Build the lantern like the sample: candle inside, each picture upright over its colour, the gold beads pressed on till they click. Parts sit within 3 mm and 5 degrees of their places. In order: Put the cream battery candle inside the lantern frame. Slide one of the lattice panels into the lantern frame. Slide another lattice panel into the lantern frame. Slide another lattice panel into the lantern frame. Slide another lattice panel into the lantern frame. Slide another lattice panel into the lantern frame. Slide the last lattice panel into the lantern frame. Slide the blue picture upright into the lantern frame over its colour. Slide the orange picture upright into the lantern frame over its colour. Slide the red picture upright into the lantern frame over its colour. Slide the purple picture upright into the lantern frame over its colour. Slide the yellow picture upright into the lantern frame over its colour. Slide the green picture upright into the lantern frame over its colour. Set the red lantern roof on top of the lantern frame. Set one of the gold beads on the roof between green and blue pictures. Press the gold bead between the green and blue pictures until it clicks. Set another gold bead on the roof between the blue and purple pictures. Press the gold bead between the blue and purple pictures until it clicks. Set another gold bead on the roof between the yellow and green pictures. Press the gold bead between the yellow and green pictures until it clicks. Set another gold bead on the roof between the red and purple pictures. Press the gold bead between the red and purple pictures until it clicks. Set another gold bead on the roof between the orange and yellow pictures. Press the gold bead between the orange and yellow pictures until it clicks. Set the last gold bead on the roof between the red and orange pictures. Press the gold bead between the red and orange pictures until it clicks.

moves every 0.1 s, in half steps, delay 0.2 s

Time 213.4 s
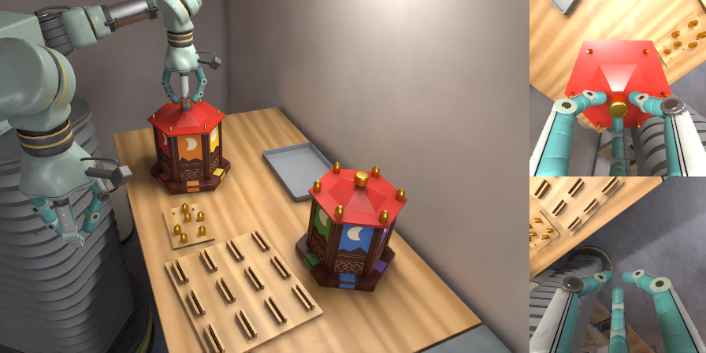C536 R433608358500600500437500423017t500483646i514508647m486509646e370561328 L451621491501600500520500402039t500528646i524486646m476486647e439573559

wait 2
L498484499
L498470499
L499444497
L499432491t500496500i497502500m504502500
L505442470i496502500m505503500
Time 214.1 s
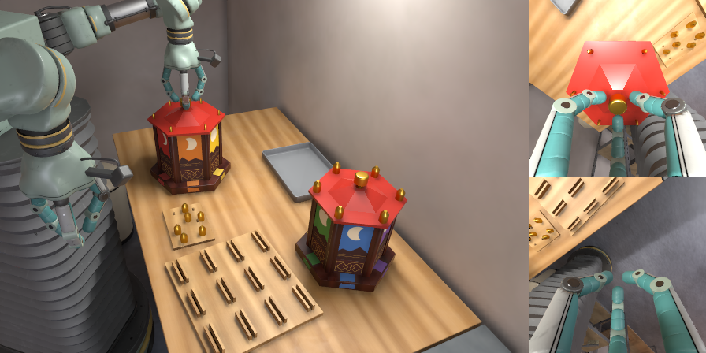C536 R433608358500600500437500423017t500483646i514508647m486509646e370561328 L451616491501600500520500402039t500528646i524486646m476486647e438571559

L510470442t500496500i496502500
L521508408t500497499i496503499m505503498
L529538381t500487495i484509492m517509491
L532560365t500496499i495503498m506503498
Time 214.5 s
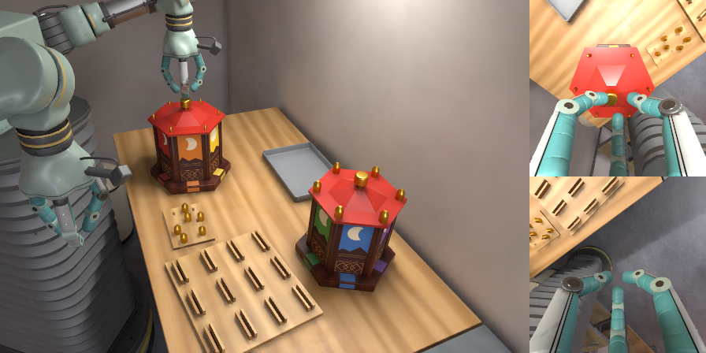C536 R433608358500600500437500423017t500483646i514508647m486509646e370561328 L453611483500600500520500402030t500523646i520488646m481489647e442566551

L532572360t500490496i487508493m514508493
L527584367t500506503i508496504m491495504
L526594375m491495504
L526604382
